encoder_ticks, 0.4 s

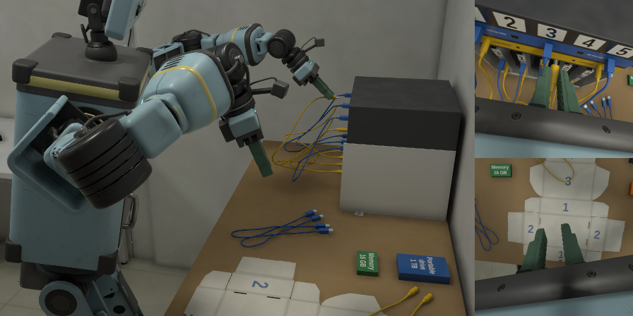R joints 146 68 -104 130 99 -90 61, 375 -298 1217, 38 -1 -92, -1 -100 1, 22. L joints 111 59 -92 89 83 -53 18, 633 351 1161, 68 -20 -71, -28 -96 0, 11. Torso joints 500. Base. Camera 279 -1239 1632, 4 92 -39, 100 -5 -2
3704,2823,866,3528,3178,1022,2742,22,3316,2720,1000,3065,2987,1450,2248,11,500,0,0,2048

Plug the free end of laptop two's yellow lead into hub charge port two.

3704,2823,866,3528,3178,1022,2742,22,3256,2702,1033,2898,3078,1482,2059,0,499,0,0,2048
